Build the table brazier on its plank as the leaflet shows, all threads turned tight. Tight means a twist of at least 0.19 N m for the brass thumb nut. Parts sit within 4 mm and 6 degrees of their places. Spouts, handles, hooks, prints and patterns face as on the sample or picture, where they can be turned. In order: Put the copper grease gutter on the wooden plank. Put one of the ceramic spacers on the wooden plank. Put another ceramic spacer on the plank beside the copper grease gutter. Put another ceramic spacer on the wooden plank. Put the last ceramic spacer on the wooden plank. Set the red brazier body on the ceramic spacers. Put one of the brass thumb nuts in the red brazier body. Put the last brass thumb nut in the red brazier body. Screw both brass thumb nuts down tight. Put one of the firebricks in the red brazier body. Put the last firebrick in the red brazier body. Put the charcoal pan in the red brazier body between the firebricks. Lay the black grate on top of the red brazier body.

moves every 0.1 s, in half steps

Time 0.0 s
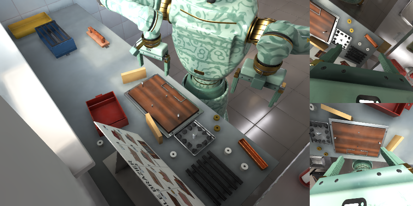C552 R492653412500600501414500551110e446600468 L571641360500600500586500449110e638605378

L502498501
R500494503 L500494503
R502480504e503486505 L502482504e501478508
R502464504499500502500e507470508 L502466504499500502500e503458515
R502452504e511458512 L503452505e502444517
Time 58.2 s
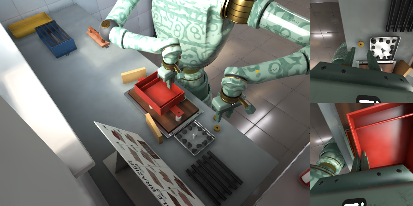C552 R509689420500600501423501437003e445632452 L557683369500600500409499459036e626607379

R500508500499500504500
R498506499
R500506500
R499508502
R499510502
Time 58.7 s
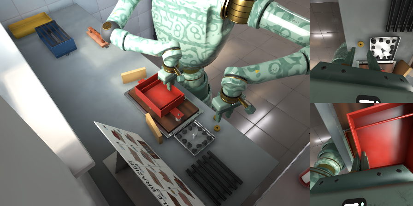C552 R509692420500600502423501437003e445634453 L557683369500600500409499459036e626607379

R499510502
R500510500
R500504500
hold
R499496502499500504500
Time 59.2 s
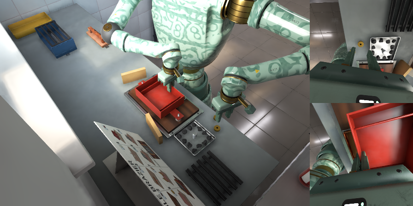C552 R509694420500600500423500437003e445636454 L557683369500600500409499459036e626607379

hold
R500500500502500501516
hold
hold
hold
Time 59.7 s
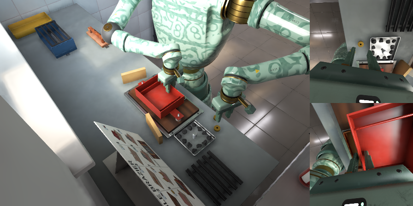C552 R509694420499600501423500437019e446636453 L557683369500600499409499459036e626607379

R500498503 L500500503501500498509
R500482503 L500508513501502498500
R500462500e493478492 L499518524
R497444500e490466490 L496532540500502500500
R491440505 L497542552500504500500
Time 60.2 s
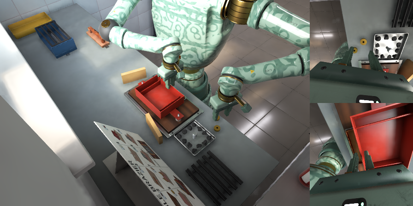C552 R509685420499600501423500437019e445632452 L557689375501600500408501460045e625608378

R464446517500502500500 L501544557
R434458532 L506540553500498503500
R415470540e424480554 L507528539
R406480541e422490566 L509516525500498500500
R405488539e426492574 L504506511
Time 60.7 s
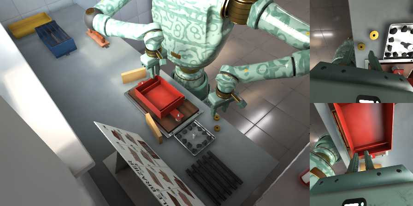C552 R489677429499600500422500437019e429624462 L558697385500600500408500460045e624611377

R402490537e429492579 L502502504
R400490536e437494586
R400492536e445496589
R400492533e451492591
R398494532e461498591
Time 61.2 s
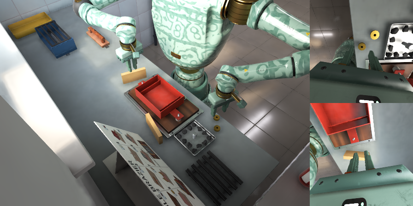C552 R463674437500600500422500437019e412622485 L559697386500600500408500460045e624611377

R396494528
R398494526
R399494524502500501500
R399496524
R397496523
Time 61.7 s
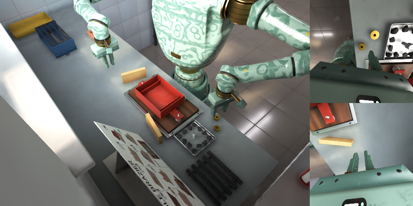C552 R435673444500600501422500437019e406621508 L559697386500600500408500460045e624611377

R397496520
R404500518502500501500
R415502514
R437502511
R461502507
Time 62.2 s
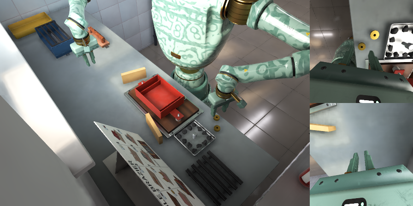C552 R413673448500600501422500437019e406620519 L558697386500600500408500460045e624611377

R482502504
hold
hold
hold
hold
R500498500 L500514500
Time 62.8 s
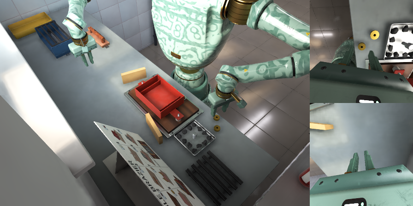C552 R412673448499600501422500437019e406620519 L558697385500600500408500460045e624611377

L498530499
L500538500
L500536500
L500530500
L500522500
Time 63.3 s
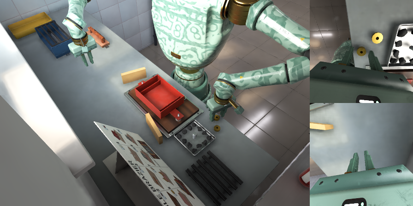C552 R412673448499600501422500437019e406620519 L558706385500600500408500460045e620614374

L502512501
L502504501
hold
L500498500500500500460
L500498500500500500460
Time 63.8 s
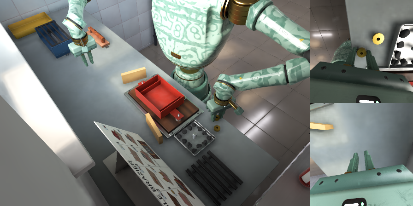C552 R412673448499600501422500437019e406620519 L558707385500600500408500460025e619614374

L500500500500500500470
hold
L499496502
L499480502
L497460500
L488438498500506500500
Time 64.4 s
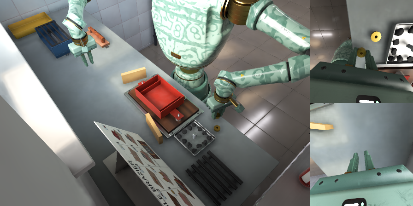C552 R412673448499600501422500437019e406620519 L558702385500600500408500460025e621613375

L476424499500512500500
L455420505500516500500
L436426516500518500500
L422440527500518500500
L415452537500518500500
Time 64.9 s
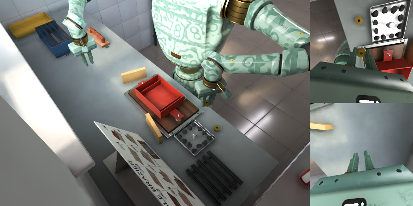C552 R412673448499600501422500437019e406620519 L542683389500600500403500475025e611607369

L411464544500518500500e381470454
L409470548502516501500
L409478550502516501500
L409482553502516501500
L410486556502514501500
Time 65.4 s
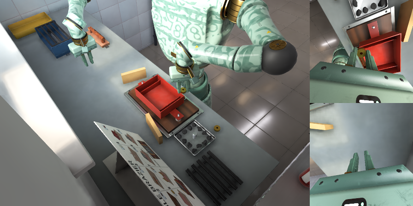C552 R412673448499600501422500437019e406620519 L518676403501600500401501490025e578601361

L410488556502512501500
L411492557500512503500
L410492559500512503500
L412496560502512501500
L412498560502510501500
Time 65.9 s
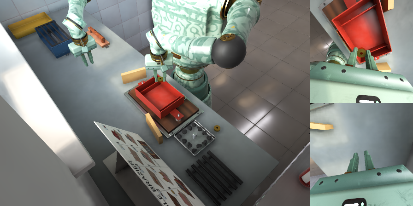C552 R412673448499600501422500437019e406620519 L495675418501600500400501501025e546599368

L414504560500510503500
L414510560500510503500
L425526556502508501500
L438536546502506501500
L461538530500504503500
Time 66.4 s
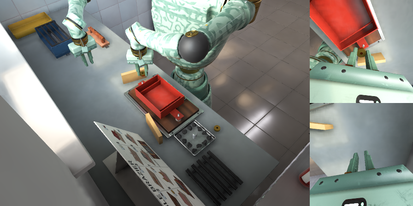C552 R412673448499600501422500437019e406620519 L475680433501600500400501509025e524604381

L480532515500502503500
L495520503
hold
hold
hold
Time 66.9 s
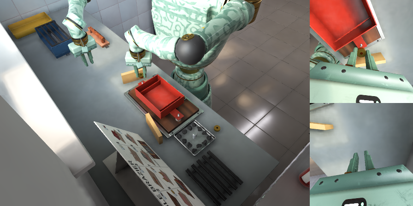C552 R412673448499600501422500437019e406620519 L474684434500600501400500509025e522608383

L500514500
L502528501
L502532501
L503530500
L503522500
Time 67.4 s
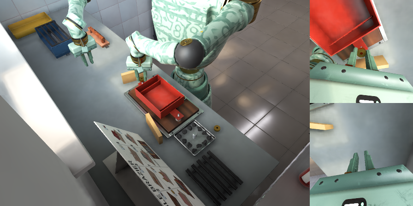C552 R412673448499600501422500437019e406620519 L474691434500600501400500509025e522613384

L502512501
L500506500
L500506500
L500508500
L502508501
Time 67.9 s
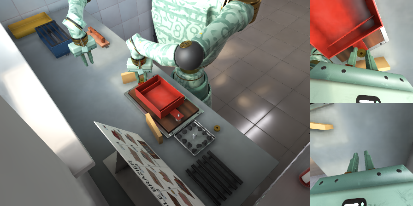C552 R412673448499600501422500437019e406620519 L474694434500600501400500509025e522615384

L502506501
L502506501
hold
L500500500
hold
hold
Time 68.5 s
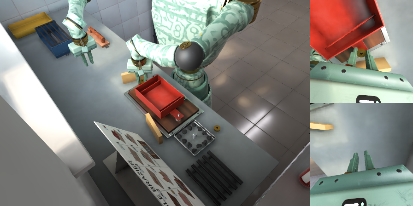C552 R412673448499600501422500437019e406620519 L474695434500600501400500509025e522616384

L500500500500500500510
hold
hold
hold
L502488501
L500468500
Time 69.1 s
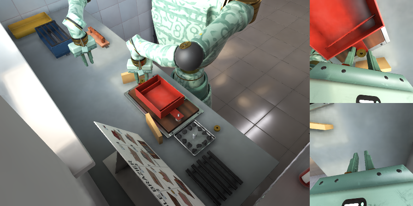C552 R412673448499600501422500437019e406620519 L474694434500600501400500509035e522615384

L503448500
L507434498
L524432483
L549436465500498500500
L571450446500498500511
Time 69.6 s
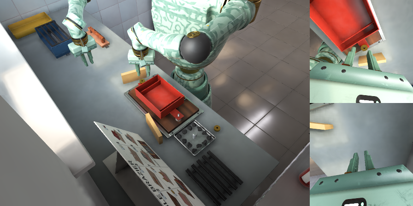C552 R412673448499600501422500437019e406620519 L479678430500600500400499509035e527603379

L583468438501498498500
L586484433
L587494432
L587500429498504499500
L590506428
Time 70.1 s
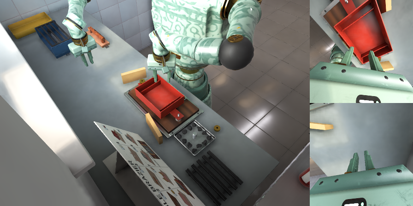C552 R412673448499600501422500437019e406620519 L501673412499600501400499509046e554599365

L589514430498506499500
L589520430498508499500
L589522430498508499500
L590526431500510497500
L588530434500510497500
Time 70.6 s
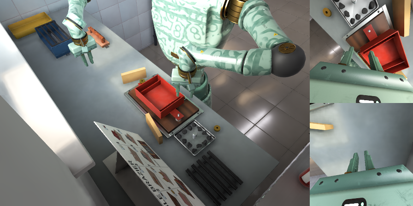C552 R412673448499600501422500437019e406620519 L524678394499600501401499516046e587604362

L587534436498512499500
L587538439498514499500
L586542440498516499500
L582546445498516499500
L577548451498516499500
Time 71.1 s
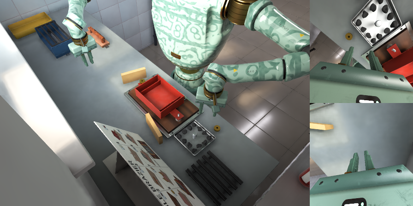C552 R412673448499600501422500437019e406620519 L547689377500600501404499529046e615610372

L563544463498514499500
L543534478498510499500
L523520490500506500500
hold
L503500500
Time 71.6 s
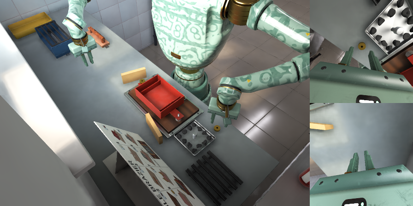C552 R412673448499600501422500437019e406620519 L557697371500600501407500536046e623612376

hold
hold
L497514500
L497530500
L497538500
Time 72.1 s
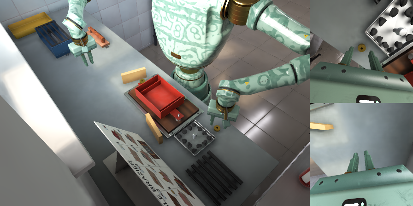C552 R412673448499600501422500437019e406620519 L556701371500600501407500536046e622613376

L497536500
L500532500
L500524500
L500514500
hold
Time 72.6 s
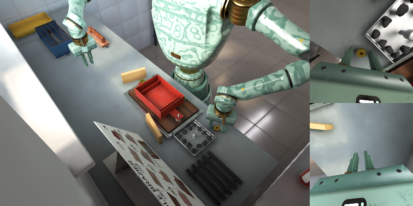C552 R412673448499600501422500437019e406620519 L556708371500600501407500536046e619615374

hold
L502498501499500502460
L502498501499500502460
L500498503500500500463
hold
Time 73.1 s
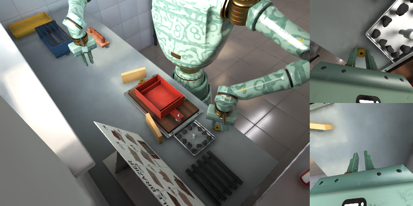C552 R412673448499600501422500437019e406620519 L556707371500600500407499536025e619615374

R504500501500500500520 L500496500
R521502496 L500480500
R542506492 L496460502
R568512488 L476450514
R589518484 L451448530e466486478
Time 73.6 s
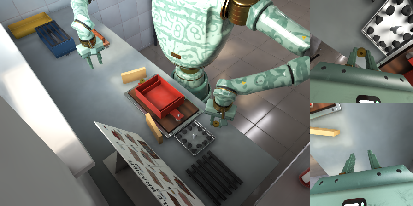C552 R423675446499600501422500437039e406621516 L553699374499600500407499536025e620613374

R600520480498500499500 L426452536500498500500
R605520481 L411456534
R606518479e512528440 L404460531
R605516476498500499500e518524430 L402462524
R605514476e521516422 L405466519
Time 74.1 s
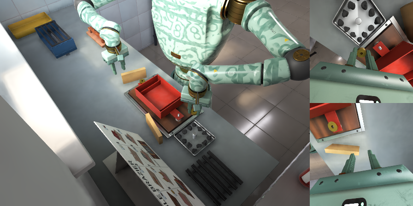C552 R451680440499600500422500437039e409626501 L529688381500600500406500535025e598610364

R605512476e526516419 L415470517
R603510477 L434478512
R591508478498500499500 L458486505
R568506485 L480494502
R543506491500498497500
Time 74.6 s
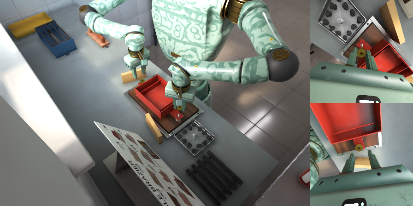C552 R474683435499600500422500437039e417629480 L516684384500600500406500535025e582608361

R519502495
R506500499498500499500 L500498500
hold
hold
hold
hold
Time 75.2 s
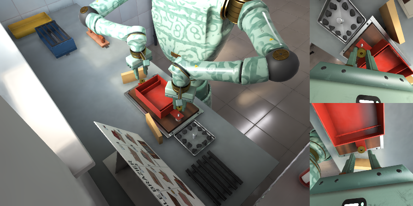C552 R475683434500600500422500437039e418630479 L516684383500600500406500535025e582608361

L500514500
L499530502
L499534502
L499530502500500500500
L500522500
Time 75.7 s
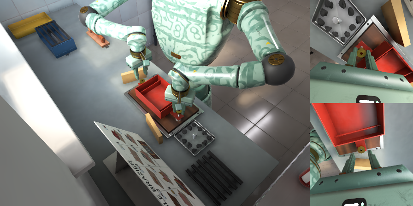C552 R475683434500600500423500437039e418630479 L515691384500600500406500535025e581612361

L500512500
L502508501
L502508501
L500508500
L500506500
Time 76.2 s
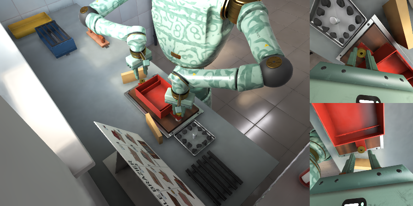C552 R475683434500600500422500437039e418630479 L515694383500600500406500535025e580614362

L499506502
L500506503
hold
hold
L502502501500500500510
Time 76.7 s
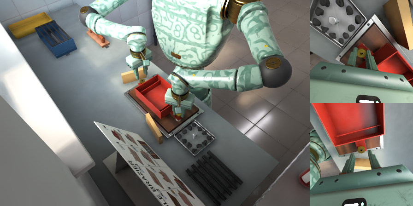C552 R475683434500600500423500437039e418630479 L515695383500600500406500535028e580614362

hold
hold
hold
R502508501 L500498500
R502522501 L500494500
R502532501500500500496 L498494499
